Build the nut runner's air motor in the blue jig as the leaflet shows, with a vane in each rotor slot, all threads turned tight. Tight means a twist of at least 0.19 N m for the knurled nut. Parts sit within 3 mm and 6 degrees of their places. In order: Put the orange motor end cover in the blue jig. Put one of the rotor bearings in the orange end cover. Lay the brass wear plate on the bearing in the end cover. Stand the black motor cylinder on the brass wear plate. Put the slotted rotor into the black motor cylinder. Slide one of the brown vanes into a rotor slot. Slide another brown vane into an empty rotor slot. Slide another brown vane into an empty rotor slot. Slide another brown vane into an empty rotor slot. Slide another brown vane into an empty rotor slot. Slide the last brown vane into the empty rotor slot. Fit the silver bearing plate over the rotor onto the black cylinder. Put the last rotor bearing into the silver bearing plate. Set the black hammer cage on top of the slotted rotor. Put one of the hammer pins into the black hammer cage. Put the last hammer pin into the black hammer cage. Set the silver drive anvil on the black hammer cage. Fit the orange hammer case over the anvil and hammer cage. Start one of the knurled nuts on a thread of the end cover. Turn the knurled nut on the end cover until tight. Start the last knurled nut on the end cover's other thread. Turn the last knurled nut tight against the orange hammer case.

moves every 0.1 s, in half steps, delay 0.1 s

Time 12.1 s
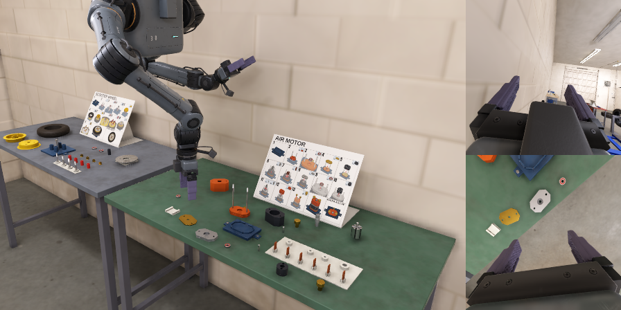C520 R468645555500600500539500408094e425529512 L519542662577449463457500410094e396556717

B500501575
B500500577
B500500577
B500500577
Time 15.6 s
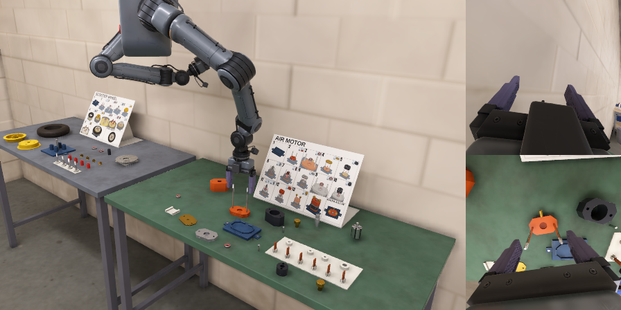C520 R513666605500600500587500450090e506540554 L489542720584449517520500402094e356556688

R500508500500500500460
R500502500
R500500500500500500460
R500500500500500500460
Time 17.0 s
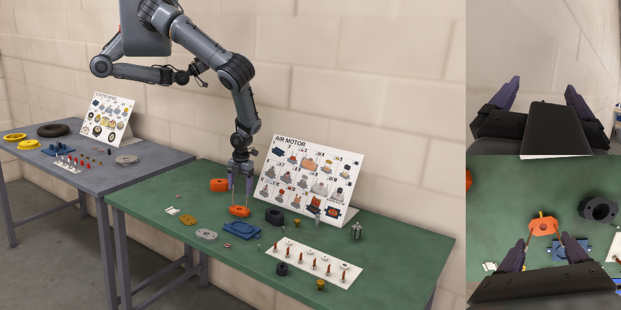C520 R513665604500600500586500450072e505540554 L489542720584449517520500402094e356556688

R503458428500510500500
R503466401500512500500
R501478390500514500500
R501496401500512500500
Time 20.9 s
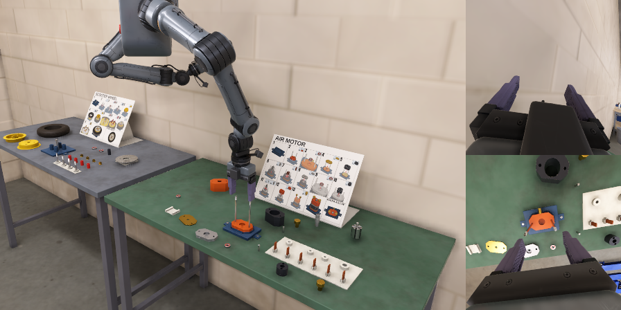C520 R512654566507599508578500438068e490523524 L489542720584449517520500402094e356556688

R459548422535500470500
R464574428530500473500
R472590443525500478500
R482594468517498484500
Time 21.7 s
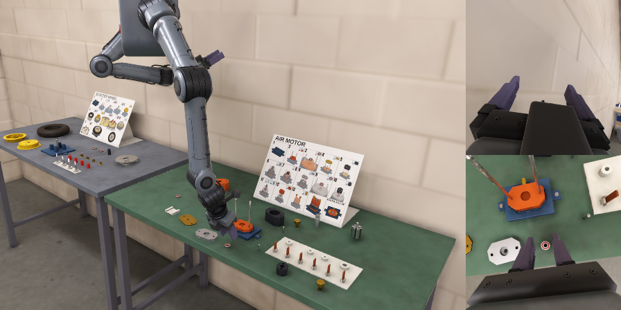C520 R503683546529588537578500438036e474545526 L489542720584449517520500402094e356556688

hold
hold
R500500500
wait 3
R500514500
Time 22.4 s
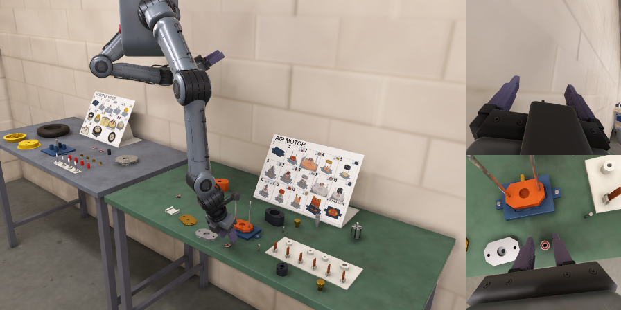C520 R503685546529588537579500438036e474548528 L489542720584449517520500402094e356556688

R499526502
R499524504
R500518500502500499464
R502510499
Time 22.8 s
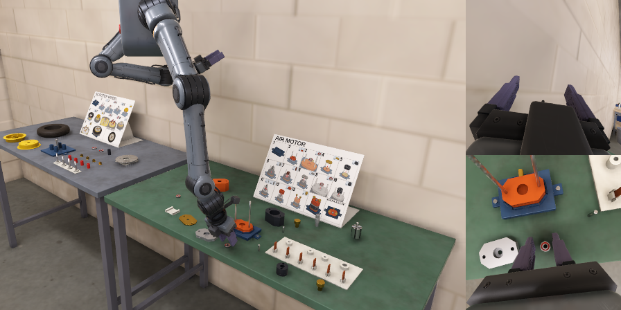C520 R503689546529588537579500438036e472552531 L489542720584449517520500402094e356556688

R498506499
hold
R500502500
hold
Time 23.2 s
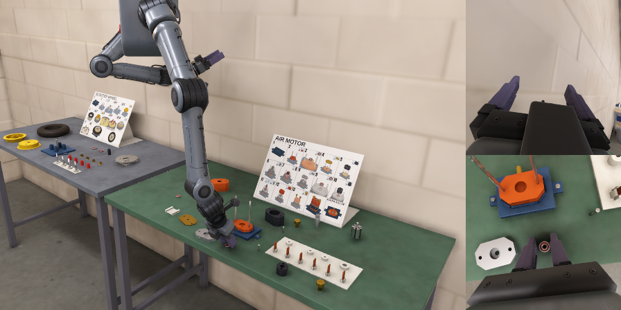C520 R503690546529588538579500438029e471555533 L489542720584449517520500402094e356556688

hold
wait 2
R503482505
R505460512
R513442528e533434463
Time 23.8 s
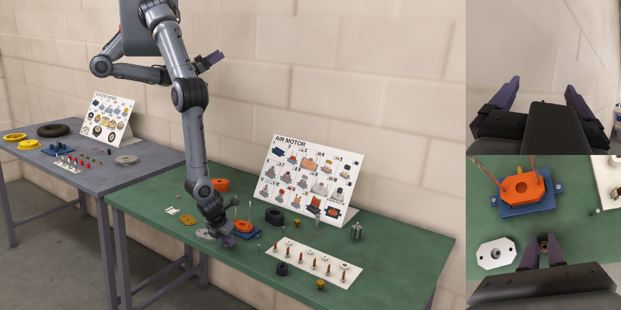C520 R503689547530588538579500438021e472553532 L489542720584449517520500402094e356556688

R520434549499500502500e531432463
R525442561e524444473
R521458558
R516486546
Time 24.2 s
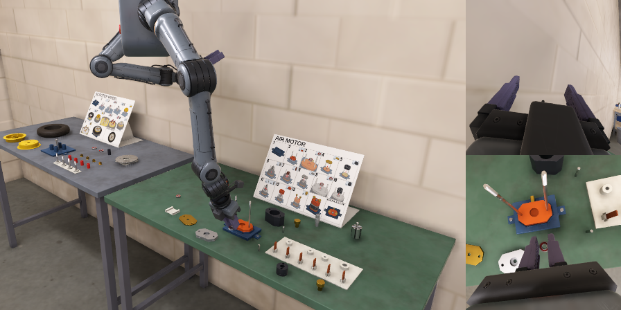C520 R506676556529588537578500438021e478539524 L489542720584449517520500402094e356556688

R514510533
R515522527
R520522526
R527522530
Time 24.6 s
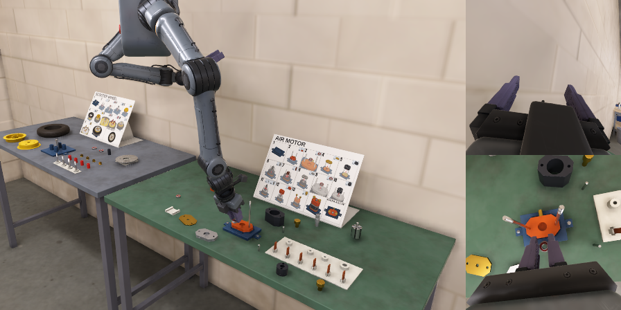C520 R509675564529588537579500438021e481540527 L489542720584449517520500402094e356556688

R530520535
R524516532
R517512519
R510506509
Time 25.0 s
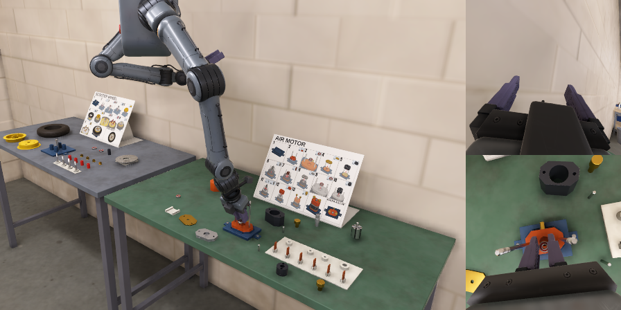C520 R515680572529588537579500438021e483545532 L489542720584449517520500402094e356556688

hold
R500500500
hold
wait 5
R500504500
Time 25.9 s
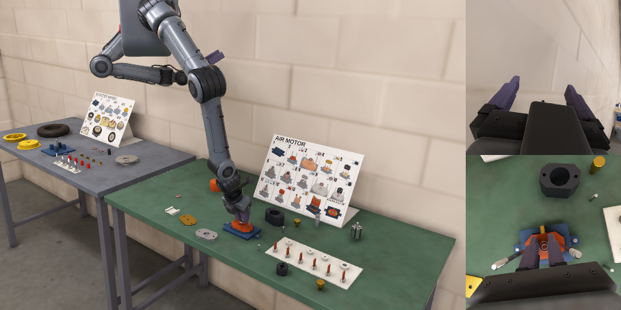C520 R516681573529588537579500438021e484546534 L489542720584449517520500402094e356556688

R500506500501500498500
R500508500
R500508500
R499508502
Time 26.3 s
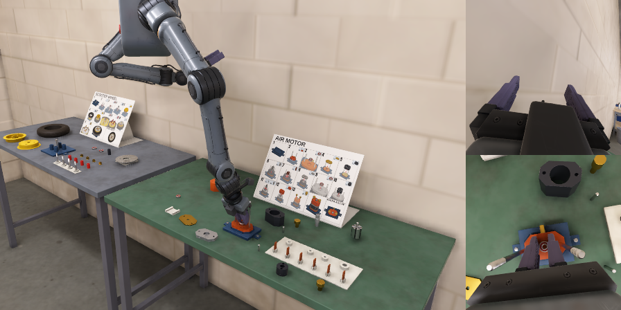C520 R516683573530588537579500438021e484547534 L489542720584449517520500402094e356556688

R500506500
R500504500
hold
hold
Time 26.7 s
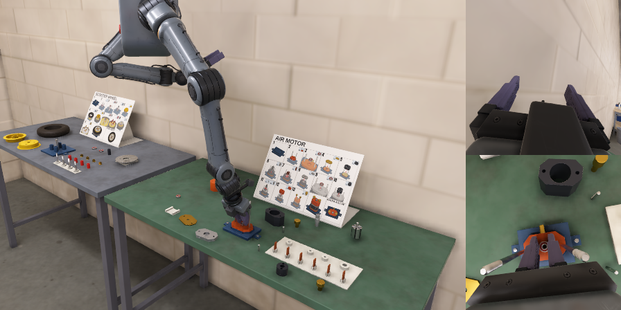C520 R516684573530588537579500438021e483549535 L489542720584449517520500402094e356556688

hold
R500502500500500500510
R500502500500500500506
hold
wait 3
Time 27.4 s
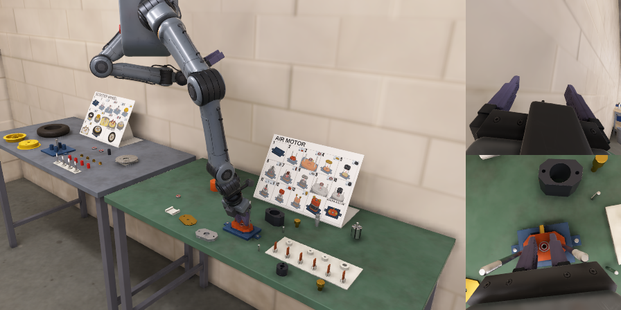C520 R516684573530588537579500438027e483549535 L489542720584449517520500402094e356556688

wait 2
R493492494
R487480486
R477470471
R467468462
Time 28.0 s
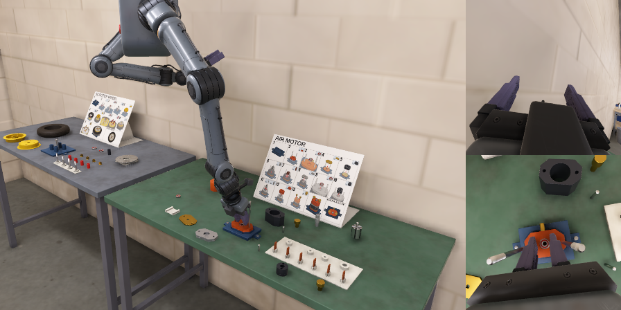C520 R515682572530588537579500438027e483547533 L489542720584449517520500402094e356556688

R468474464
R475482478500502500540
R469492500500504500540
R457498521500508500540
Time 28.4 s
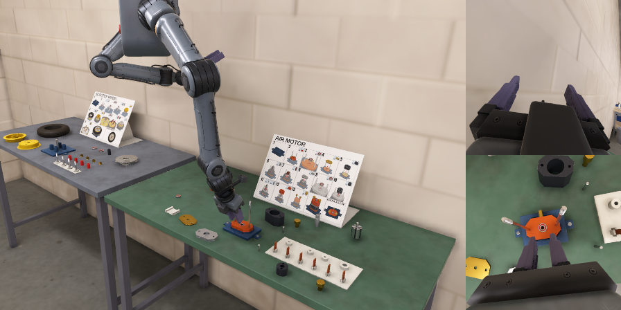C520 R509676564530588537578499437027e480540526 L489542720584449517520500402094e356556688

R437502539500512500540
R422504551500516500540e484520506
R407508559500518500540e480530511
R404510563500518500540e474542518
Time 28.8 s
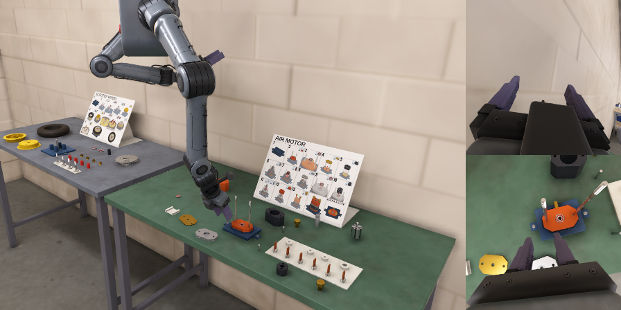C520 R495676571533588534572500431050e476543526 L489542720584449517520500402094e356556688

R402514562500518500530
R406518561500518500500
R417526554500516500500
R434530542500514500500
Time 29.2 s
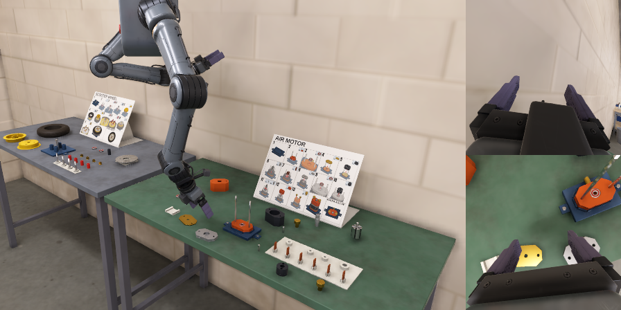C520 R473679584537588529562500422094e469553531 L489542720584449517520500402094e356556688

R460528526
R480522511501504498500
R495512503
R498504501
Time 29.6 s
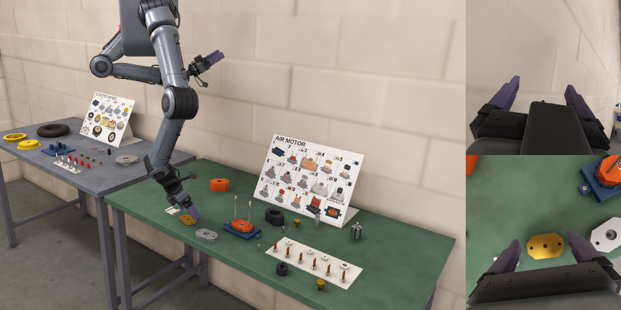C520 R463685590540588526556500417094e463562537 L489542720584449517520500402094e356556688

hold
hold
hold
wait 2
R501512498499500502500
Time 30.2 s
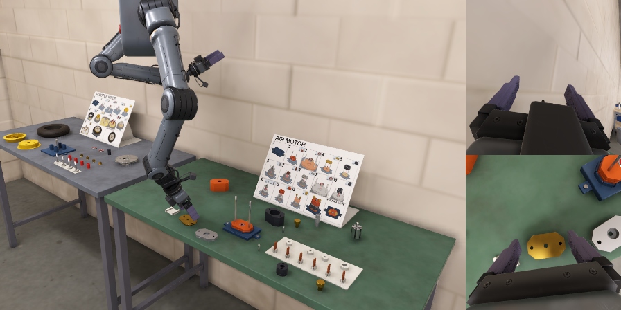C520 R463686591540588526556500417094e462563538 L489542720584449517520500402094e356556688

R501524496499502502500
R502522499
R499516502501500502460
R500510500499500502460
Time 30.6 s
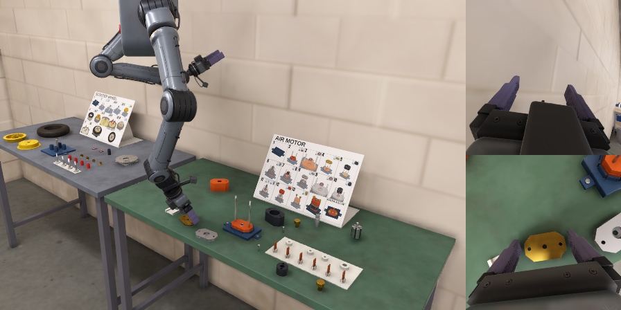C520 R463690590539588526555500417094e462564540 L489542720584449517520500402094e356556688

R501506498500500500460
hold
hold
R499500502500500500460
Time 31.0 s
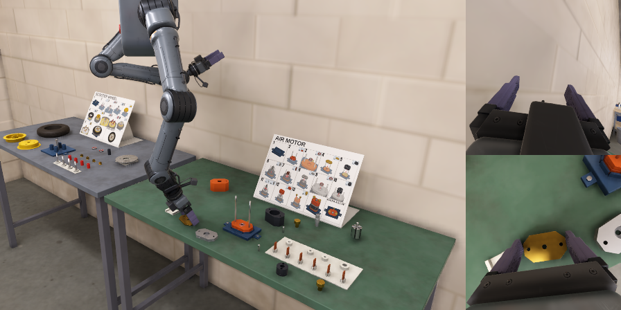C520 R463691590539588526555501417086e461565540 L489542720584449517520500402094e356556688

R499500502500500500490
R500500500500500500490
R500500500500500500490
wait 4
R502478501
R504452499
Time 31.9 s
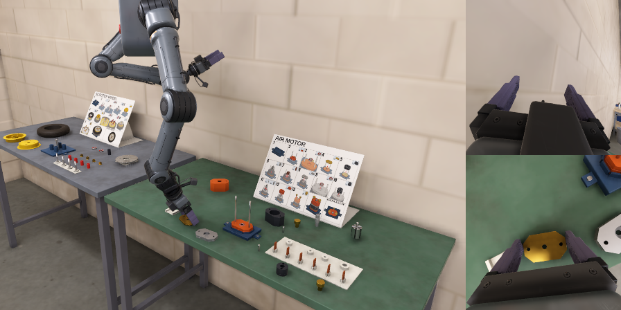C520 R463690590538588526556501417086e461565540 L489542720584449517520500402094e356556688

R512426493500498500500
R524406490500496500500e530438444
R542400485501494498500e536422439
R560402479501490498500
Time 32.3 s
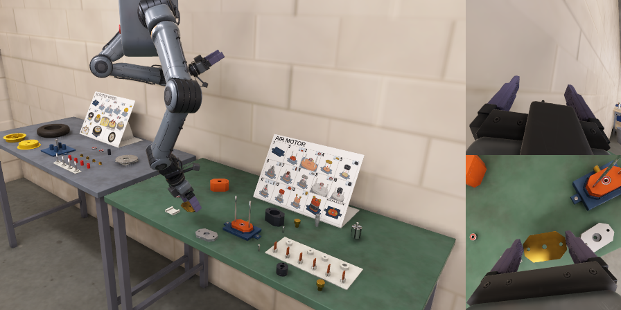C520 R467673589538589527557500418086e466555531 L489542720584449517520500402094e356556688

R576414473500486500500
R590428469502484501500
R599444465502484501500
R604456462500482500500
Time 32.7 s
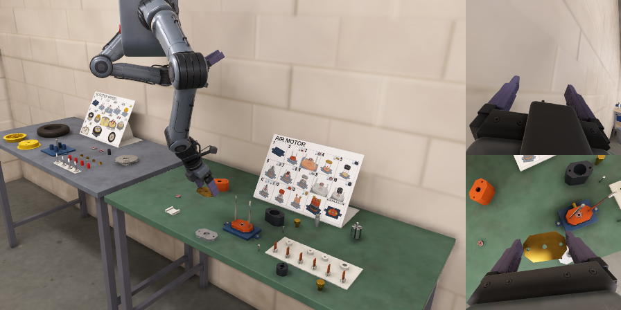C520 R485655583535588531566501424086e472535518 L489542720584449517520500402094e356556688

R608470462500482500500
R606486461500482500500
R592502467500486500500
R572514474500488500500
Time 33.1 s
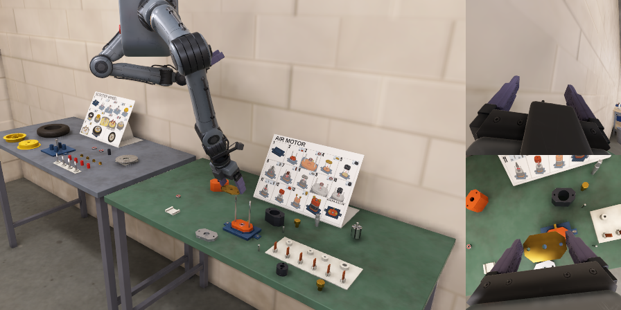C520 R508650576531588536575500434086e474523514 L489542720584449517520500402094e356556688

R544522485
R519522493
R505514497
R502504499500498500500
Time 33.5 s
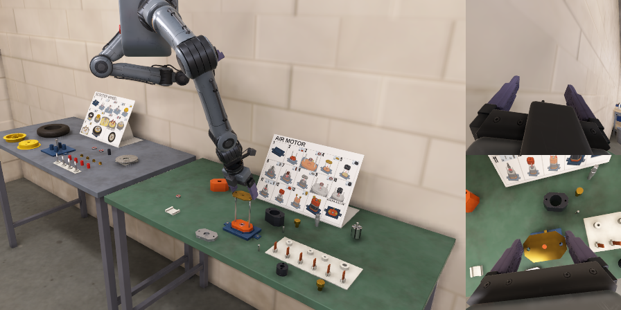C520 R516654573529588537578501437086e478525517 L489542720584449517520500402094e356556688

hold
hold
hold
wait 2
R499502502
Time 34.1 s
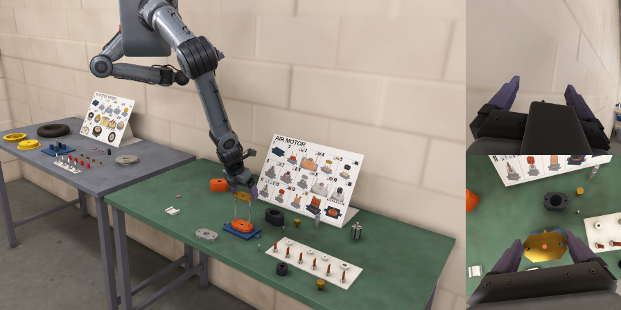C520 R517654573529588537578501438086e478525517 L489542720584449517520500402094e356556688

R498506501499502498500
R498510501
R498510499e509506507
R500510500
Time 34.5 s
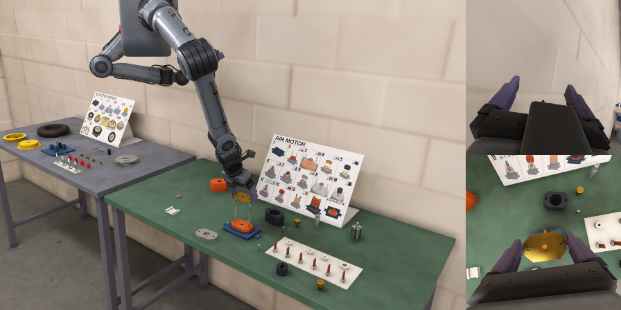C520 R516656573530588536578500437086e479527518 L489542720584449517520500402094e356556688

R500510500
R500508500
hold
R501500498
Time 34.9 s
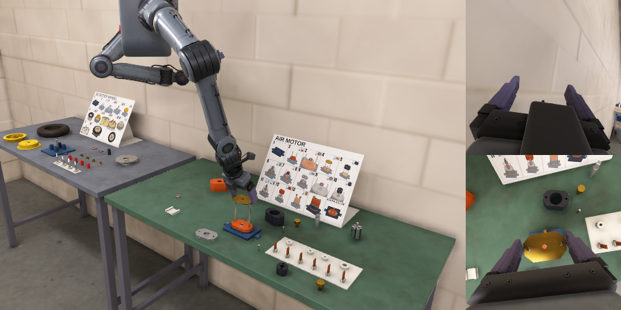C520 R516658573530588537578500437086e480528519 L489542720584449517520500402094e356556688

hold
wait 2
R500520500
R500540500
R499552502
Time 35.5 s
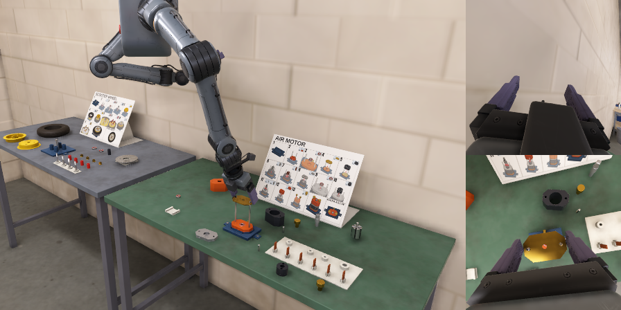C520 R516660573530588536578500437086e480529520 L489542720584449517520500402094e356556688

R500554500
R500556500
R500556500
R500554500
